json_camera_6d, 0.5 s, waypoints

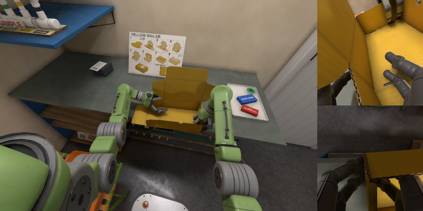R 230 115 735, -12 63 77, -98 -19 1, 5, tips 19 -16 149, 18 6 140, -18 6 142, -18 -15 148. L 44 -4 811, 93 30 19, -26 94 -24, 50, tips 18 33 147, 18 -33 146, -18 -33 147, -18 33 147. Base. Head 14 50. Camera 1461, 0 -64 -77
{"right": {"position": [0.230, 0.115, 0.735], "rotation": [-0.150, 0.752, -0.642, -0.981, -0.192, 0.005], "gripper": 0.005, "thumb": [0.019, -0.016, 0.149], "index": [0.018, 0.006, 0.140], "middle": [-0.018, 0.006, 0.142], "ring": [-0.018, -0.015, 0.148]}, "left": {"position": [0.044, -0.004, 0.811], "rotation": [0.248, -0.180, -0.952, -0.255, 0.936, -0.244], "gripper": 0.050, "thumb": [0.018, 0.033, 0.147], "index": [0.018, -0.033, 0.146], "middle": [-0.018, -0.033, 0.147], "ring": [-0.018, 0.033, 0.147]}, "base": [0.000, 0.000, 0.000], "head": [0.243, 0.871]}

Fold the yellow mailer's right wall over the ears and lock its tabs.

{"right": {"position": [0.229, 0.120, 0.740], "rotation": [-0.146, 0.759, -0.635, -0.976, -0.006, 0.217], "gripper": 0.000, "thumb": [0.019, -0.010, 0.147], "index": [0.018, -0.009, 0.132], "middle": [-0.018, -0.003, 0.138], "ring": [-0.018, -0.009, 0.146]}, "left": {"position": [0.044, 0.003, 0.816], "rotation": [0.243, -0.172, -0.955, -0.261, 0.936, -0.235], "gripper": 0.034, "thumb": [0.018, 0.033, 0.147], "index": [0.018, -0.026, 0.146], "middle": [-0.018, -0.032, 0.147], "ring": [-0.018, 0.036, 0.147]}, "base": [0.000, 0.000, 0.000], "head": [0.241, 0.870]}
